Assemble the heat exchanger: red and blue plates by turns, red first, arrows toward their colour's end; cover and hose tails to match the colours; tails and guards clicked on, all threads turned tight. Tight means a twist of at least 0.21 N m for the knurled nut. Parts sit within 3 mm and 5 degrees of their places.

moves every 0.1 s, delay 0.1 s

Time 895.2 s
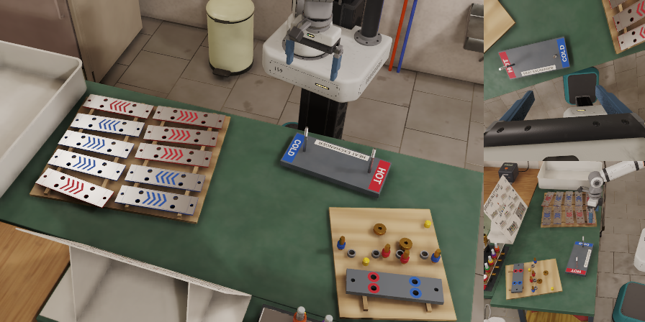C547 R540727535500600500416499554110e550643624

hold
R500497500
R500490500e500491500
R500482500e500482500
R500477500e500477500
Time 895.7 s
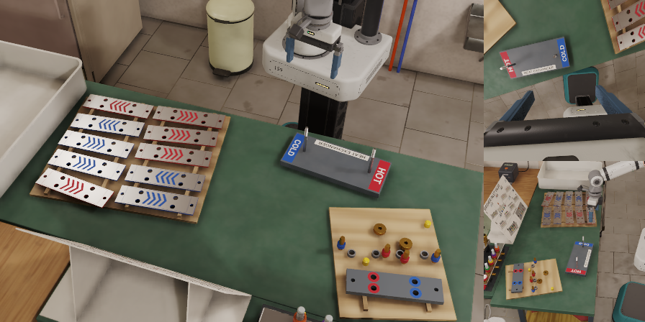C547 R540721535500600500416499554110e550639624

R500479500e500478500
R500484500e500481499
hold
hold
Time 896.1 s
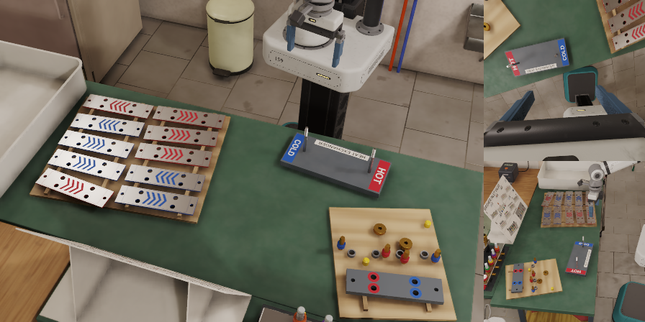C547 R540716535500600500416499554110e550632624

hold
hold
hold
B500500502
B503500512
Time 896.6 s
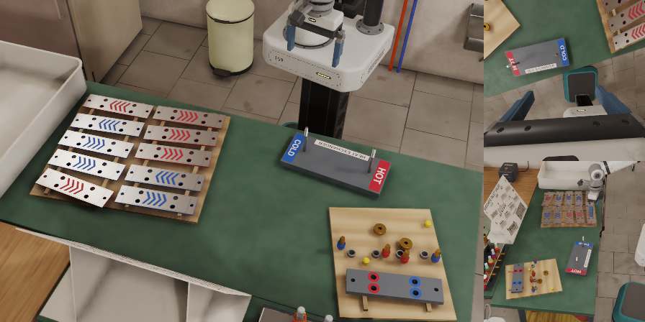C547 R540716535500600500416499554110e550632624

B508500529
R501500499 B513500551
B516501569
B517501580
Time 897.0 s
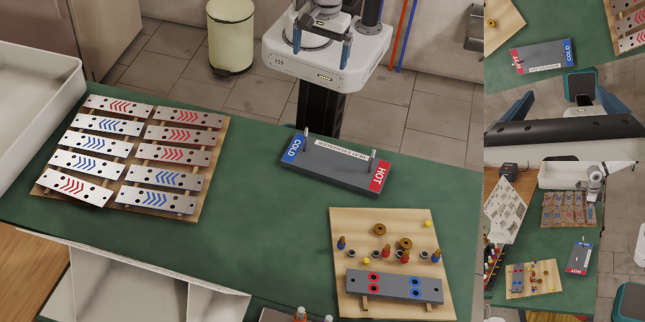C547 R547716530500600500412499547110e550632620

B516502581
R501500500 B514503572
B510503556
hold
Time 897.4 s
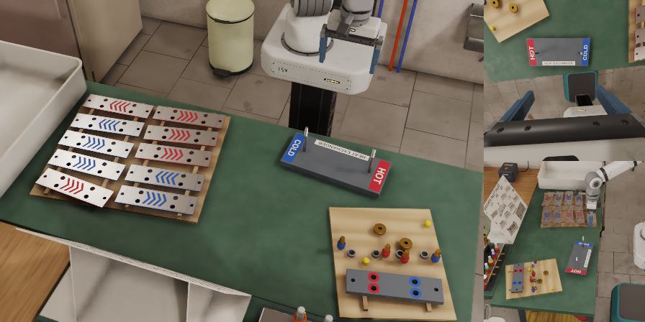C547 R563716525499600500406499533110e551632614

R499500500
hold
R499500500
hold
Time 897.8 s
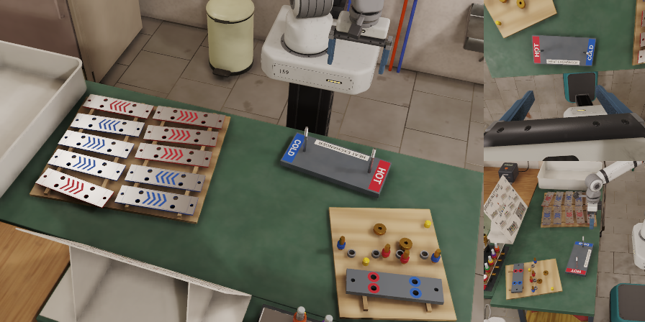C547 R564716524499600500405499531110e551632613

hold
hold
hold
B502500500
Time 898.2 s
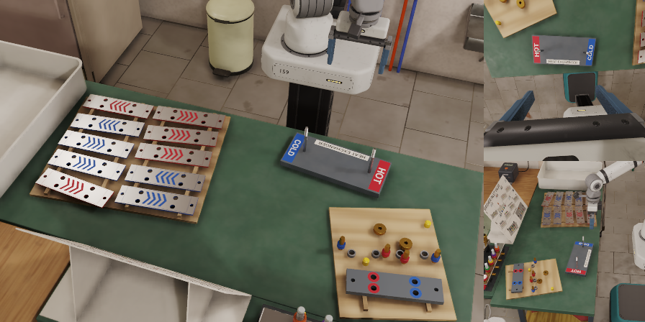C547 R564716525499600500405499531110e551632614

B509500499
B520500497
B531500495
B539499490
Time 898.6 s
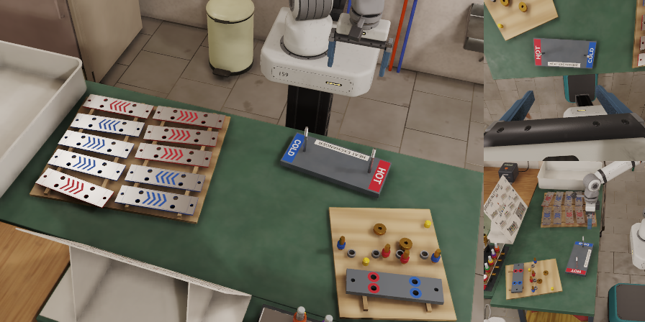C547 R563716516499600500405499531110e550632607

B541498488
B540498486
B534498486
B523497487
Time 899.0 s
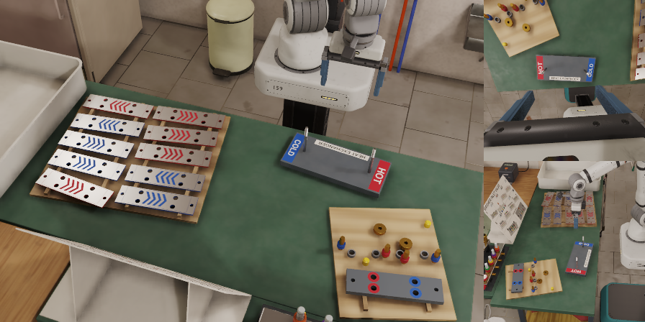C547 R556717500500600501405499532110e545632591

B511497490
hold
hold
hold
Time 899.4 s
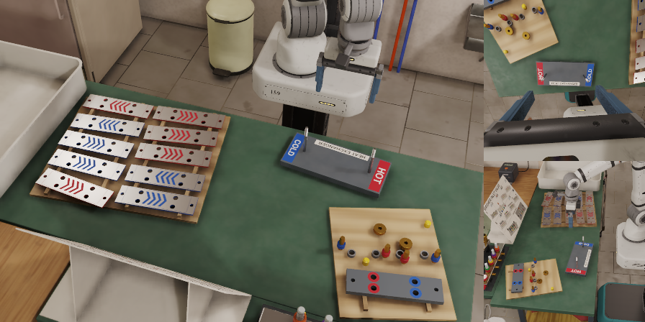C547 R555716500499600500405499533110e544632589

hold
R500495500 B500500500
R498490502500501500500
R488488504500505500500
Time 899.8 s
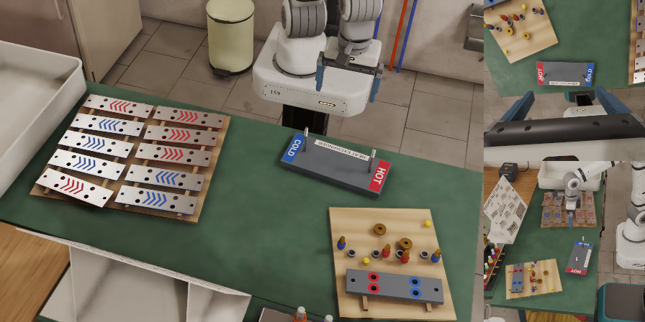C547 R555714499499600500406499533110e544632589

R476491508500510500500
R459504514500516500500
R446520519500522500484
R438535522500525500500
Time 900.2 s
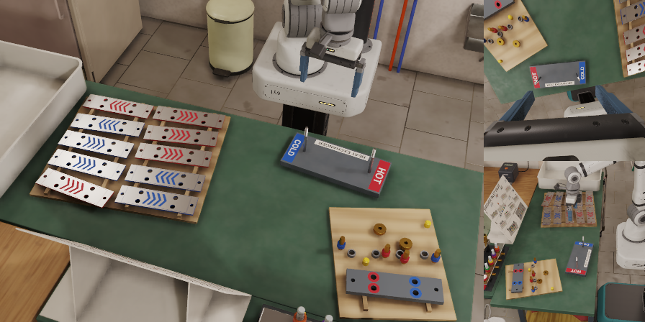C547 R537718506500600500417500556103e542631595

R436542522500526501471
R435546523500526501500
R435548523500526501473
R434548523500526501500
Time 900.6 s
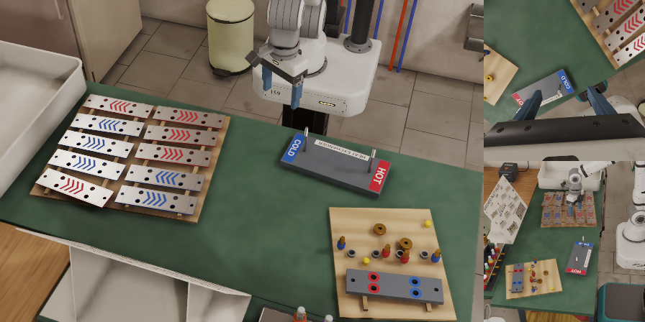C547 R510737516500600500443500582067e539631593

R434548523500526501500
R434548523500527501500
R434548523500527501500
R434547522500526501500
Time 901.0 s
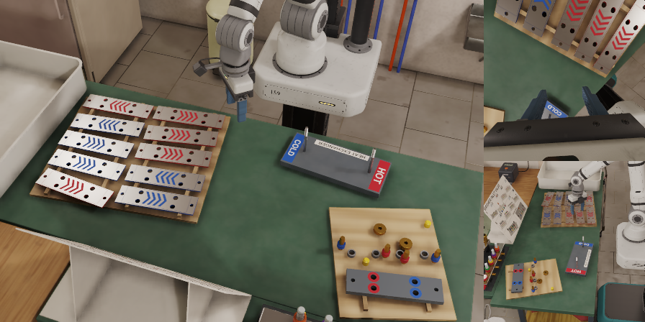C547 R484756526501600500478500598062e528634583

R435547522500526501500
R439544521500524501500
R447539519500521501500
R463526513500515501500
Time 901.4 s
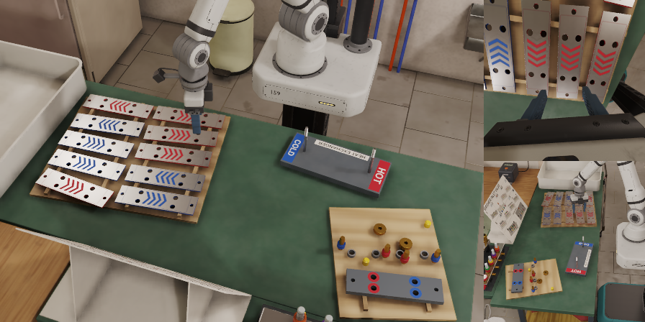C547 R461773534501600500510500600062e508641574

R480515507500508501500
R492506502500503501500
hold
R499500500
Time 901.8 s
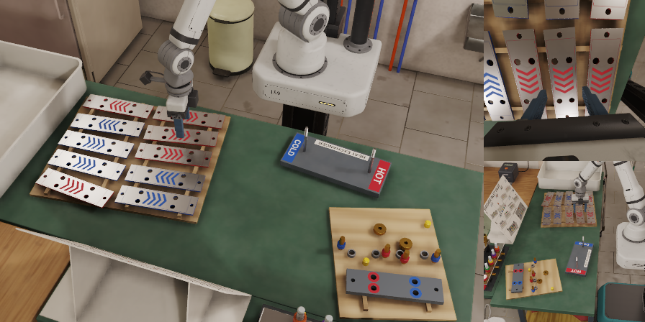C547 R458775536500600500515500599062e503644572

hold
hold
R500502500
R501505500
R501511500
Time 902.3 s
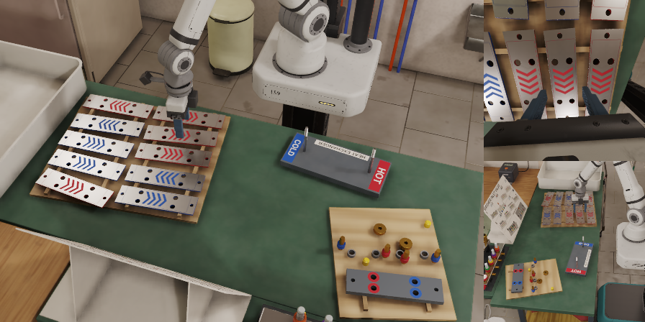C547 R458776536500600500514500599062e503644572

R501516500
R500518499
R500516499
R500510500
